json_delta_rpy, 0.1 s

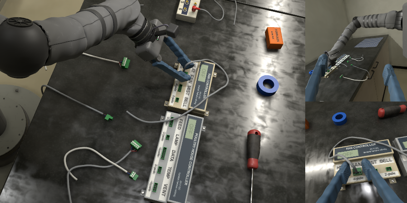R 699 -356 915, 64 -33 -70, -46 -89 0, 26. L 332 123 1189, 5 -100 -7, -92 -2 -38, 124. Camera 416 -922 1858, 16 46 -87, 97 -23 6

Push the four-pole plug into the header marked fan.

{"right": {"position": {"x": -0.2, "y": 0.1, "z": -2.4}}}
